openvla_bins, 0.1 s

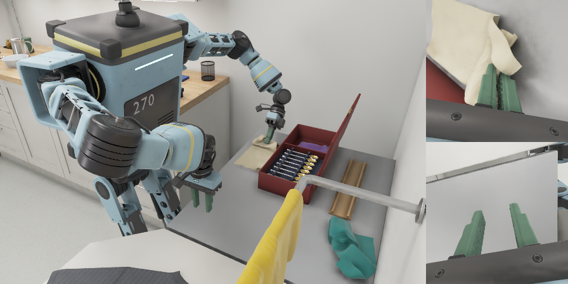R -31 189 965, 3 87 50, -86 -23 46, 34. L 243 -2 1431, -32 95 -8, 41 21 89, 4. Base. Camera 750, -2 -86 -50

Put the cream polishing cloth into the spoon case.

128 128 128 128 128 128 79 128 127 129 127 128 128 14 128 128 128
